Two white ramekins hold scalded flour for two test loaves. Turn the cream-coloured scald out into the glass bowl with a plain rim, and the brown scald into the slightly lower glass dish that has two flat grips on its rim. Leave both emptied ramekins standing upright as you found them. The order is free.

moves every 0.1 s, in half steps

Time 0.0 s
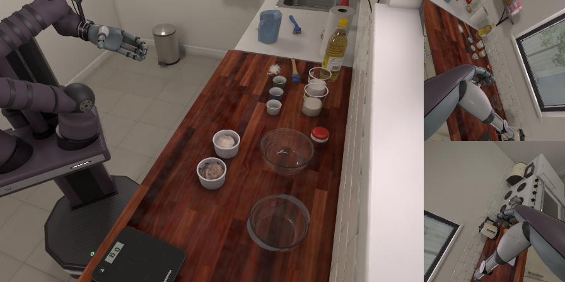C547 R357610362600505501500518402114t515476637i521609641m504609641r487610636l472611618e245586454 L430606454555501416423461449114t515524637i521391641m504391641r487390636l472389618e324610416

hold
Le490500509
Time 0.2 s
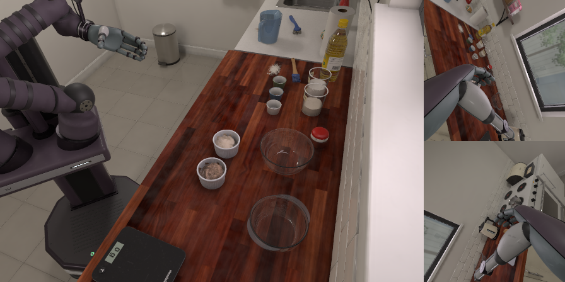C547 R357610362600505501500518402114t515476637i521609641m504609641r487610636l472611618e245586454 L430606454555501416423461449114t515524637i521391641m504391641r487390636l472389618e324610416

Le474502521
Le460504532
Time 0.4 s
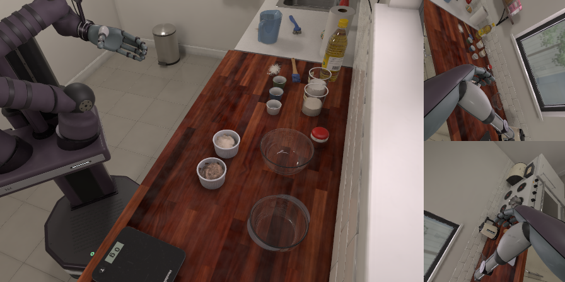C547 R357610362600505501500518402114t515476637i521609641m504609641r487610636l472611618e244586454 L430606454554502416423461449114t515524637i521391641m504391641r487390636l472389618e323610417

L504502501e457500545
L536514506499508504500e485458565
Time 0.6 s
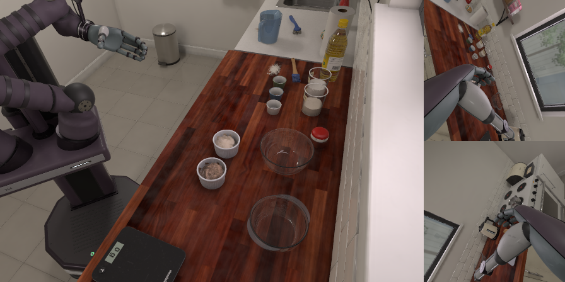C547 R357610362600505501500518402114t515476637i521609641m504609641r487610636l472611618e244586454 L430606454554501416423461450114t515524637i521391641m504391641r487390636l472389618e319610421

R502498501 L574532507498516511500e528410592
L609552509497524513500e572376614
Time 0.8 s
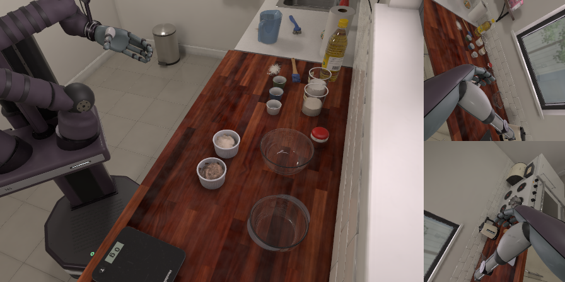C547 R356610362600505501500518402114t515476637i521609641m504609641r487610636l472611618e244586454 L436609454550503413422458454114t515524637i521391641m504391641r487390636l472389618e319605427

L625564507499526513500e604370626
L630574502500522508500e622384623
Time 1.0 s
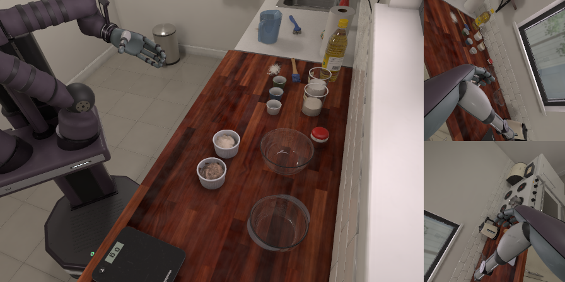C547 R357610362600505501500518402114t515476637i521609641m504609641r487610636l472611618e245586454 L446614455543504410420455460114t515524637i521391641m504391641r487390636l472389618e327594437

L630580494501518506500e632402615
L626584487505514503500e635424600
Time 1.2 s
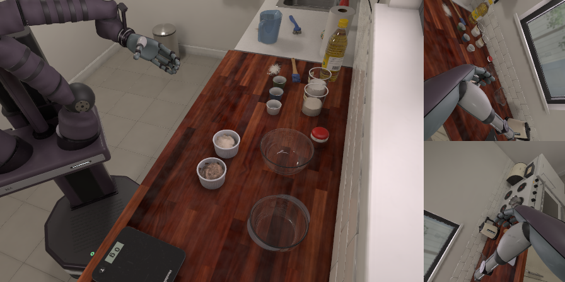C547 R357610362600505501500518402114t515476637i521609641m504609641r487610636l472611618e245586454 L456620454538505408419454464114t515524637i521391641m504391641r487390636l472389618e337585446

L621588482508510500500e634442588
R500500500 L618590476512504499500e629460574
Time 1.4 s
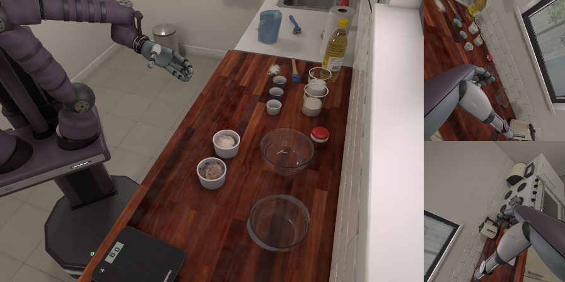C547 R357610362600505501500518402114t515476637i521609641m504609641r487610636l472611618e245586454 L465627452535507407418455466114t515524637i521391641m504391641r487390636l472389618e348579454

L613592473516500498500e622472564
L608594468520496499500e611484554
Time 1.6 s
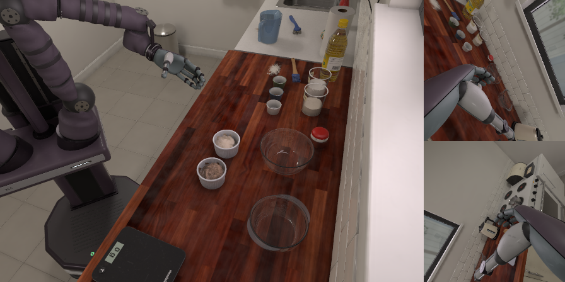C547 R357610362600505501500518402114t515476637i521609641m504609641r487610636l472611618e245586454 L474635450535511407417457464114t515524637i521391641m504391640r487390636l472389618e358577460

L603596465526492498500e605492545
L598598462533488500500
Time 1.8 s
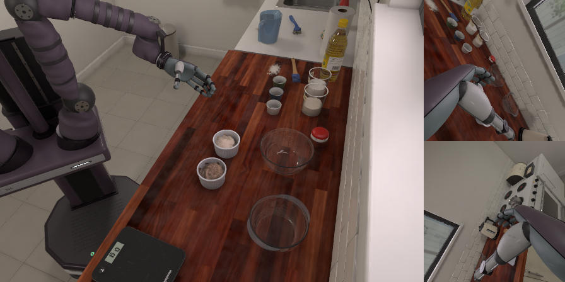C547 R357610362600505501500518402114t515476637i521609641m504609641r487610636l472611618e245586454 L483643447536517408418460460114t515524637i521391641m504391640r487390636l472389618e367576464

L592600462537486501500
L580596463542484504500
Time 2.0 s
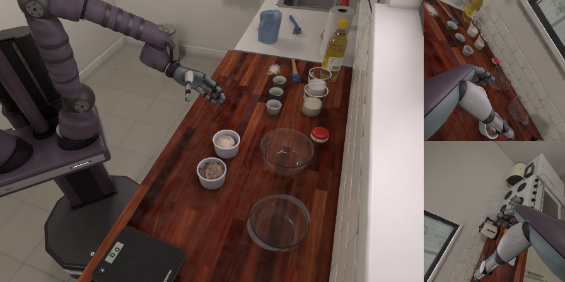C547 R357610362600505501500518402114t515476637i521609641m504609641r487610636l472611618e245586454 L490652444539527412419464453114t515524637i521391641m504391640r487390636l472389618e375576467

L568590467546482505500
L551578474549480509500
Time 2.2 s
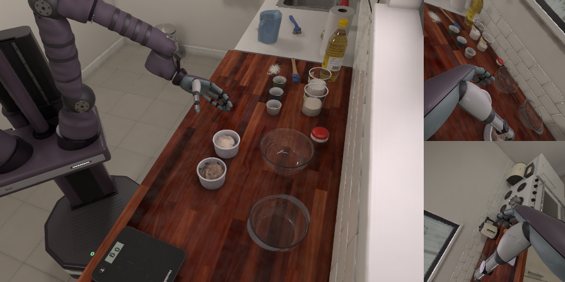C547 R357610362600505501500518402114t515476637i521609641m504609641r487610636l472611618e245586454 L496660442543538418422469446114t515524637i521391641m504391640r487390636l472389618e381576469

L537568481550480511500
L522554487546482512500
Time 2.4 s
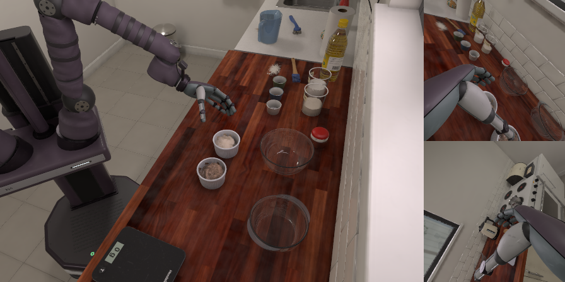C547 R357610362600505501500518402114t515476637i521609641m504609641r487610636l472611618e245586454 L499666441545550426426475438114t515524637i521391641m504391640r487390636l472389618e384577470

L513542493540484511500e524506531
L505532497537486510500e524506540
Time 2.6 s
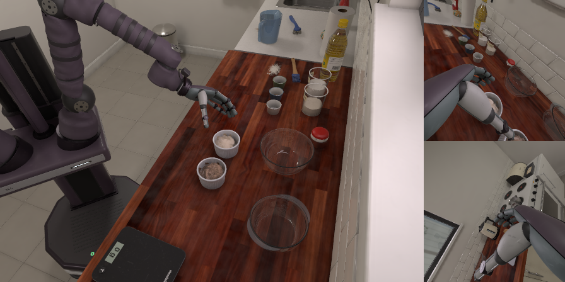C547 R357610362600505501500518402114t515476637i521609641m504609641r487610636l472611618e245586454 L501670441547559434429480432114t515524637i521391641m504391640r487390636l472389618e386577472

L496530501538486514500e520506534
L486526503541486517500
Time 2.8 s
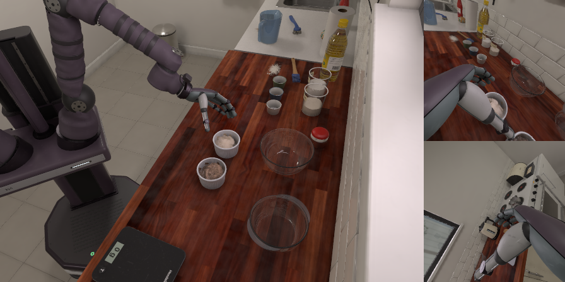C547 R357610362600505501500518402114t515476637i521609641m504609641r487610636l472611618e245586454 L500673441547567442433485428114t515524637i521391641m504391640r487390636l472389618e388578475

L479520507543484519500
L471516509544484520500
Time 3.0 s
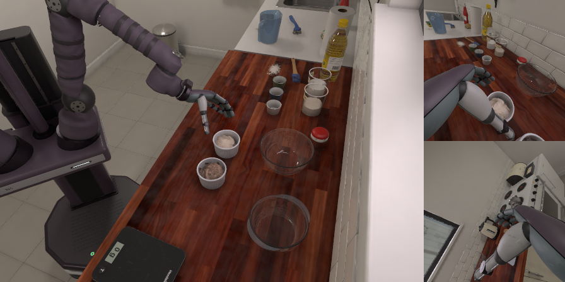C547 R357610362600505501500518402114t515476637i521609641m504609641r487610636l472611618e245586454 L499675442546576453437491423114t515524637i521391641m504391640r487390636l472389618e389578476

L467510510540486519500
L469504509533488517500
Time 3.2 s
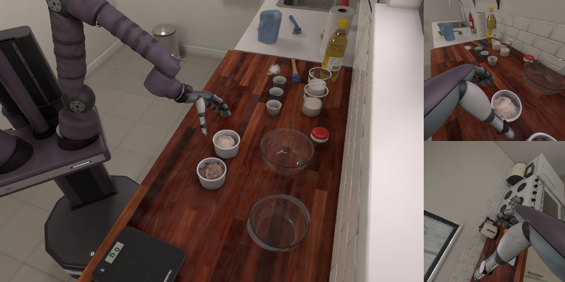C547 R357610362600505501500518402114t515476637i521609641m504609641r487610636l472611618e245586454 L496676444543583464440496420114t515524637i521391641m504391640r487390636l472389618e390578476

L479500507521492511500
hold
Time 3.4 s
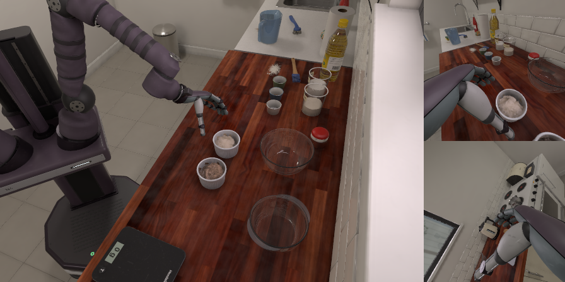C547 R357610362600505501500518402114t515476637i521609641m504609641r487610636l472611618e245586454 L494676445541586470442499418114t515524637i521391641m504391640r487390636l472389618e390578476

hold
hold
L498498500
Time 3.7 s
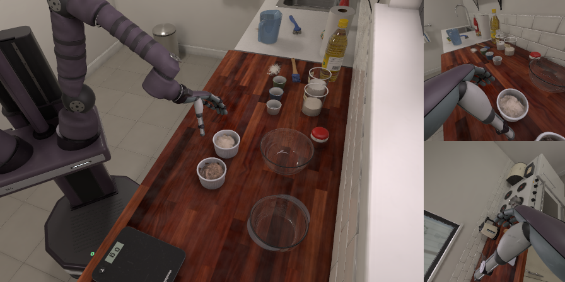C547 R357610362600505501500518402114t515476637i521609641m504609641r487610636l472611618e245586454 L494677445541586471442500418114t515524637i521391641m504391640r487390636l472389618e390578476

hold
L509516496
L527544485
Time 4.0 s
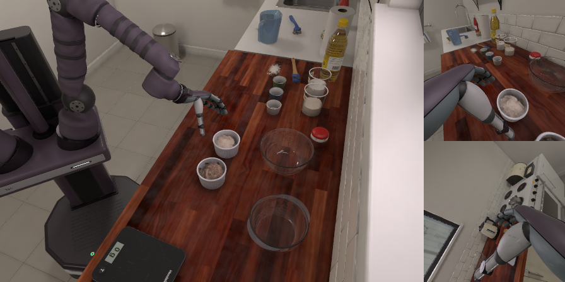C547 R357610362600505501500518402114t515476637i521609641m504609641r487610636l472611618e245586454 L494677445541586471442500418114t515524637i521391641m504391640r487390636l472389618e391578476

L542570478
L549584472501500498500
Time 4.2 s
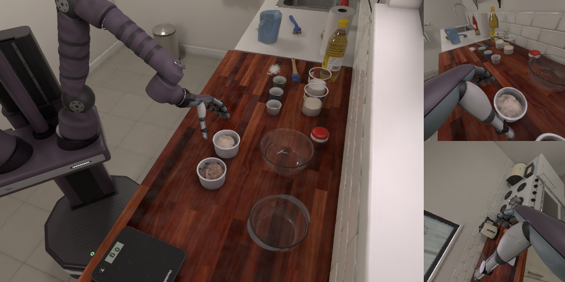C547 R357610362600505501500518402114t515476637i521609641m504609641r487610636l472611618e245586454 L497682443541587471442500418114t515524637i521391641m504391640r487390636l472389618e398581477

L543582471
L537572473t500499500i500501500m500501500r500501500l500501500
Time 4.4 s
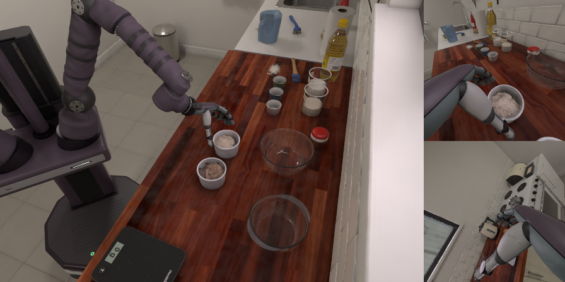C547 R357610362600505501500518402114t515476637i521609641m504609641r487610636l472611618e245586454 L501689441541587471442500418114t515524637i521391641m504391640r487390636l472389618e407585479

L528560479t500496501i500502500r500505500l500504502
L521546485t500486504i500508501m500504500
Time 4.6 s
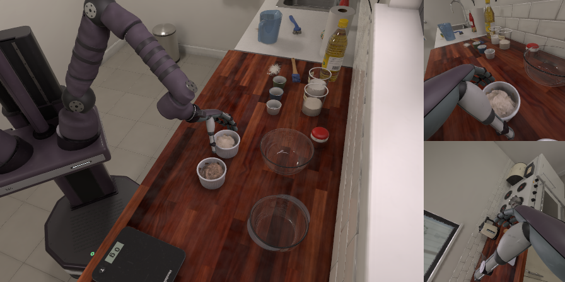C547 R357610362600505501500518402114t515476637i521609641m504609641r487610636l472611618e245586454 L504694439541586471442501418114t515523638i521392641m504391640r487391636l472391619e414589479

L514532490t500498501i500504500m500504500
L507516494t500501500
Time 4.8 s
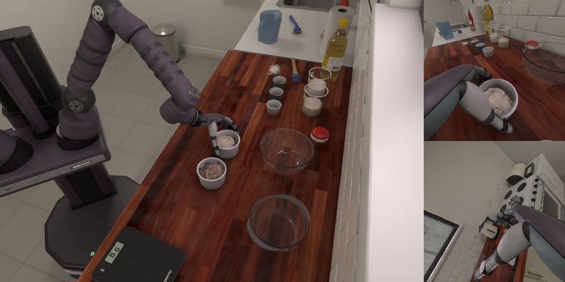C547 R357610362600505501500518402114t515476637i521609641m504609641r487610636l472611618e245586454 L505698438541586471442501418106t515516640i521397641m504394640r488395636l472393620e418591479

Lt500505499
Lt500499500i500501500m500501500r500501500
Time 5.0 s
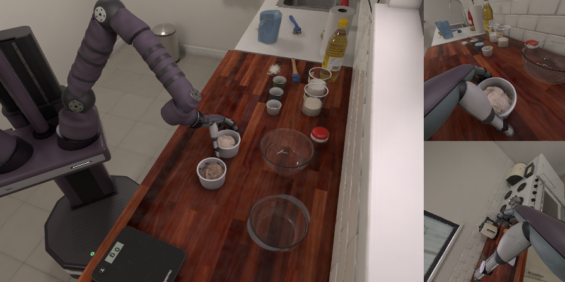C547 R357610362600505501500518402114t515476637i521609641m504609641r487610636l472611618e245586454 L506698437541586471442501418110t515521639i521396641m504395640r488395636l472393620e419592479

Li500512500m500512500r500512500l500513501
Lt501500500
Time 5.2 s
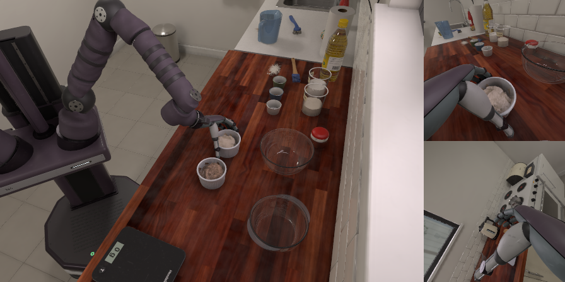C547 R357610362600505501500518402114t515476637i521609641m504609641r487610636l472611618e245586454 L506698437542586471442501418108t515521638i521398641m504398641r488398636l472396621e419592479

Lt500501500i500499500m500506500r500512500l500511500
Lt500483505i500502501m500499500r500499500l500497499
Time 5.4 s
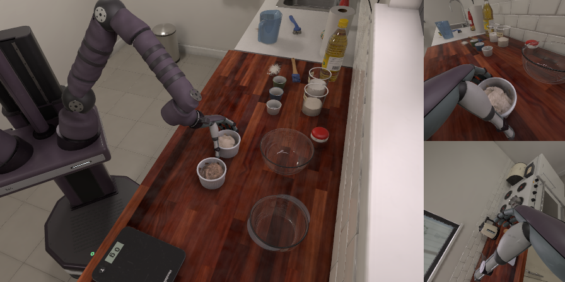C547 R357610362600505501500518402114t515476637i521609641m504609641r487610636l472611618e245586454 L506699438542586471442501418107t516524637i521402641m504402641r487406636l472406621e419592479

Lt499468507i499508501m500501500r500496500
Lt500461506i499517500m500505500
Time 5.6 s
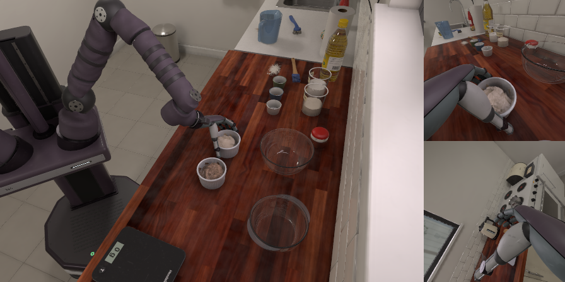C547 R357610362600505501500518402114t515476637i521609641m504609641r487610636l472611618e245586454 L506698437542586471442501418098t515513641i521401641m504400641r487403636l472402621e419592479

Lt500471504i499518500m500510500r500507500
Lt500475502i499521500m500513499l500501500
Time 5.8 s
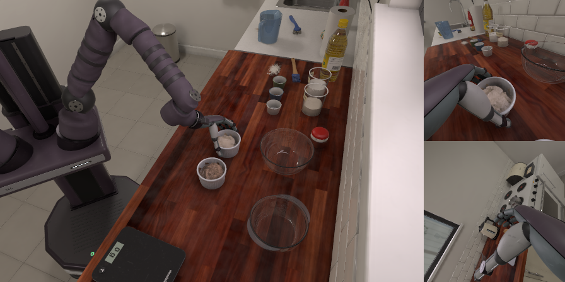C547 R357610362600505501500518402114t515476637i521609641m504609641r487610636l472611618e245586454 L506698437542586471442501418093t515508642i521400641m504399641r487403636l472401621e419592479

hold
Lr501507500
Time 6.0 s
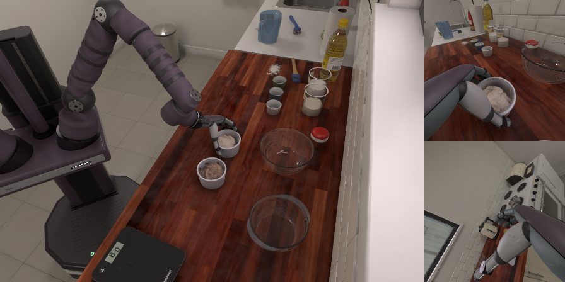C547 R357610362600505501500518402114t515476637i521609641m504609641r487610636l472611618e245586454 L506698437542586472442501418091t516506642i521401641m504400640r487404636l472402621e419592479

Lr501507500
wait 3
L496498501
hold
Lt498479502r501507500
hold
hold
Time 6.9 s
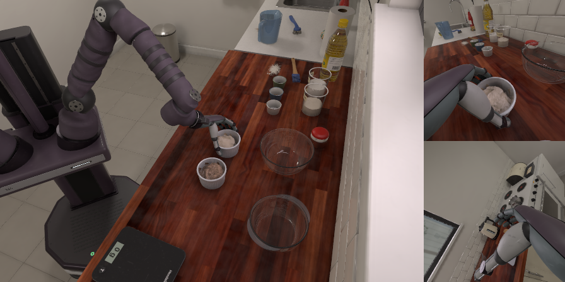C547 R357610362600505501500518402114t515476637i521609641m504609641r487610636l472611618e245586454 L506698438542586472442501418090t515506642i521401641m504400640r487405636l472402621e419592479

L498474500499500502500
L500450500499502502500
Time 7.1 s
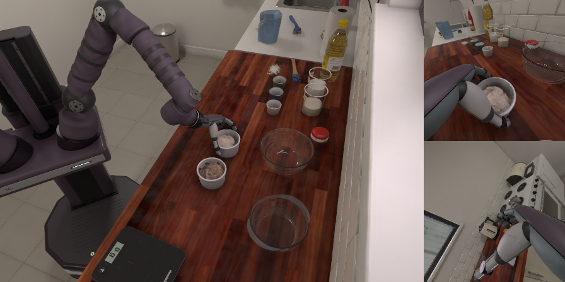C547 R357610362600505501500518402114t515476637i521609641m504609641r487610636l472611618e245586454 L506697438541587472442500418090t514506642i521402641m504401641r487405636l472402621e419591479

L504418499504510499500
L506400499514518497500
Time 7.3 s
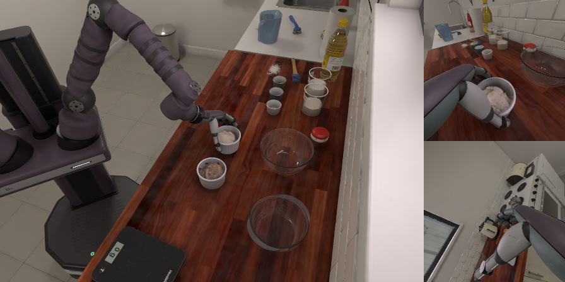C547 R357610362600505501500518402114t515476637i521609641m504609641r487610636l472611618e245586454 L506691438540587471440501420090t514506641i521402641m504401641r487405636l472402621e415589479

L510392500521526495500
L516394500528530496500
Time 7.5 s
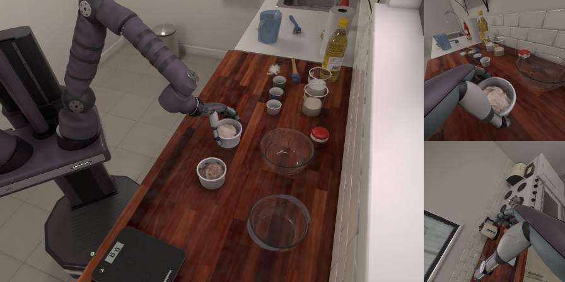C547 R357610362600505501500518402114t515476637i521609641m504609641r487610636l472611618e245586454 L507683438540588474435507425090t514506641i521402641m504401641r487405636l472402621e410586479

L523400501532534495500
L531406501534534494500
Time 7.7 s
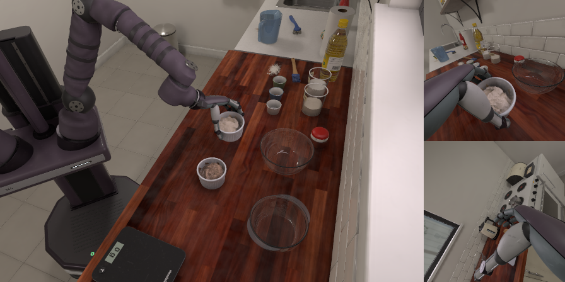C547 R357610362600505501500518402114t515476637i521609641m504609641r487610636l472611618e245586454 L509675438538590478428514432090t514506641i521402641m504401641r487405636l472402621e406584478

L542412502533534492500
L552420504535534492500
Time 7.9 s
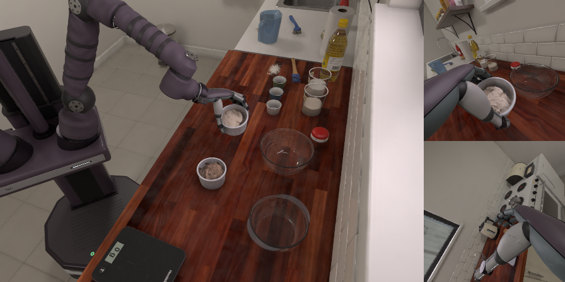C547 R357610362600505501500518402114t515476637i521609641m504609641r487610636l472611618e245586454 L513669438538591483422521441090t514506641i521402641m504401641r487405636l472402621e404583478

L565434505535534492500
L576448507535534492500
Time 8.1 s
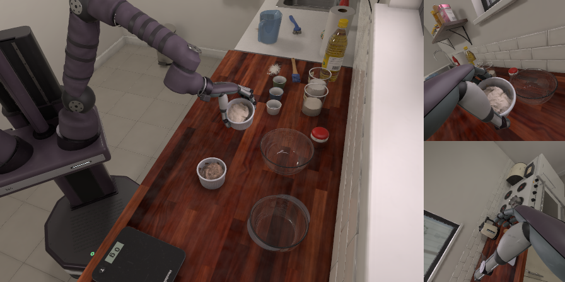C547 R357610362600505501500518402114t515476637i521609641m504609641r487610636l472611618e245586454 L518664439539591488418529451090t514506641i521402641m504401641r487405636l472402621e404583478

L584464507535532492500t500480503i499520500m501511500
L590476508537530491500
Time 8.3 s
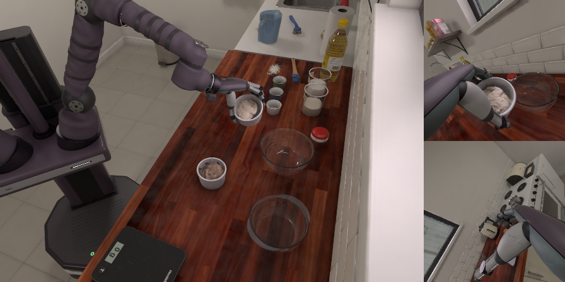C547 R357610362600505501500518402114t515476637i521609641m504609641r487610636l472611618e245586454 L525661440540592493414534462091t514508641i521402641m504401641r487405636l472402621e408585479

L592490507537530491500e571540512
L594500507537530491500
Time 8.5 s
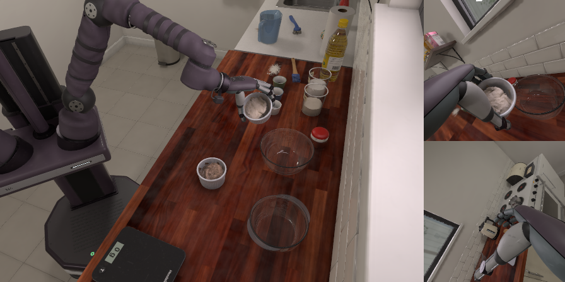C547 R357610362600505501500518402114t515476637i521609641m504609641r487610636l472611618e245586454 L533661440541591500412540473092t514510641i521403641m504402641r487406636l472402621e413588479

L594506509537530489500
L594510509538528489500
